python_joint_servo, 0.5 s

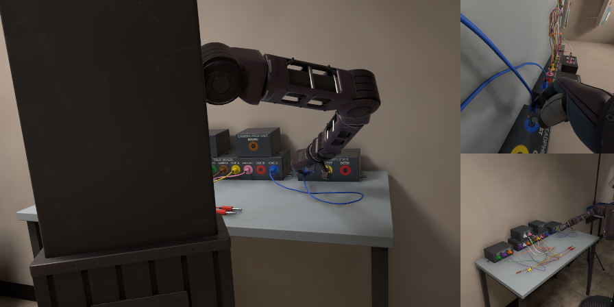R joints 25 80 -57 81 11 11 3, 498 -478 47, 68 -41 -61, 52 85 1, 3, tips 13 28 104, 14 49 105, 5 38 52, -9 36 47, -18 35 43. Torso joints 646. Base. Camera -656 -73 363, 97 -14 -19, -16 -98 -8
arm.servo_j([0.430, 1.390, -0.996, 1.413, 0.184, 0.201, 0.047])
arm.gripper.move(0.003)
arm.move_thumb(0.013, 0.028, 0.104)
arm.move_index(0.014, 0.049, 0.105)
arm.move_middle(0.005, 0.038, 0.052)
arm.move_ring(-0.009, 0.036, 0.047)
arm.move_little(-0.018, 0.035, 0.043)
torso.move(0.646)
base.move(0.000, 0.000, 0.000)

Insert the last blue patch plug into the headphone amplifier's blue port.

arm.servo_j([0.431, 1.378, -0.997, 1.397, 0.178, 0.206, 0.043])
arm.gripper.move(0.000)
arm.move_thumb(0.015, 0.049, 0.095)
arm.move_index(0.017, 0.027, 0.095)
